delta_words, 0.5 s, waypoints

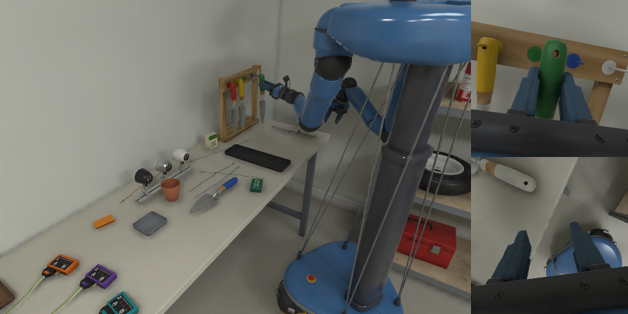R 513 636 1544, -17 94 29, 98 17 1, 52. L 147 472 1682, -81 -24 54, 56 0 83, 29. Base. Camera 779, 0 49 87, 100 1 0

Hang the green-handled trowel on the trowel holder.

R right 0 L left 17 down 5 near 12 tipaway 0 close 29 B500500500
